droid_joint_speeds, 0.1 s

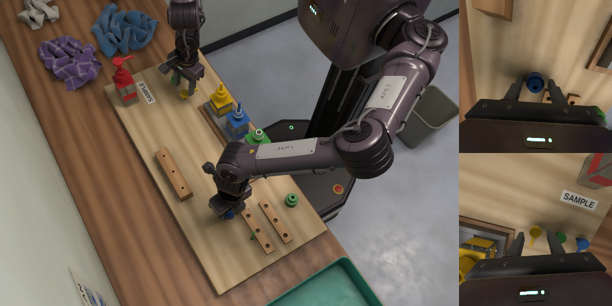R joints 100 44 -125 109 -58 -8 130, 452 -203 95, 12 0 -99, 37 -93 4, 47. L joints 94 31 -126 82 -56 8 60, 527 214 53, 0 0 -100, -99 -14 0, 52. Torso joints 788. Base. Camera 770 558 1168, -26 -40 -88, -86 50 3

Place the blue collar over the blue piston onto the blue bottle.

[0.00, 0.00, 0.00, 0.00, 0.00, 0.00, 0.00, 0.57, 0.00, 0.00, 0.00, 0.00, 0.00, 0.00, 0.00, 0.72, 0.000, 0.000, 0.000, 0.00]
